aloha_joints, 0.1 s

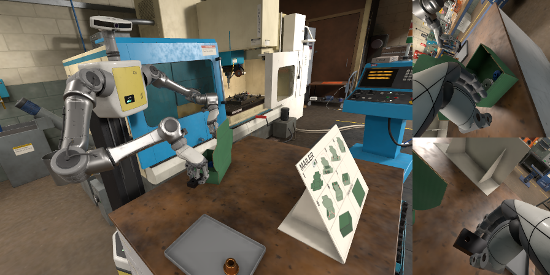R joints 22 47 -39 119 21 -84 66, 586 -283 974, -6 2 -100, 98 -21 -6, 28, tips 14 21 134, 26 65 136, 7 65 135, -11 47 60. L joints 27 55 -44 126 62 -55 -39, 541 169 990, 37 -1 -93, 5 100 1, 30, tips 15 -27 134, 25 -74 135, 6 -74 135, -11 -75 132. Torso joints 875. Base. Camera 867 -887 1404, -33 87 -36, 94 32 -9
[0.476, 0.961, -0.770, 2.193, 1.078, -0.956, -0.685, 0.29, 0.015, -0.027, 0.134, 0.025, -0.074, 0.135, 0.006, -0.074, 0.135, -0.011, -0.075, 0.132, 0.387, 0.827, -0.686, 2.072, 0.364, -1.471, 1.150, 0.27, 0.014, 0.021, 0.134, 0.026, 0.065, 0.136, 0.007, 0.065, 0.135, -0.011, 0.047, 0.060, 0.875, 0.000, 0.000, 0.000]

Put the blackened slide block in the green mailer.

[0.477, 0.962, -0.769, 2.193, 1.080, -0.956, -0.685, 0.30, 0.015, -0.027, 0.134, 0.025, -0.074, 0.135, 0.006, -0.073, 0.135, -0.011, -0.075, 0.132, 0.383, 0.793, -0.750, 2.163, 0.330, -1.511, 1.148, 0.13, 0.015, 0.052, 0.126, 0.023, 0.049, 0.130, 0.005, 0.052, 0.129, -0.011, 0.047, 0.060, 0.874, 0.000, 0.000, 0.000]
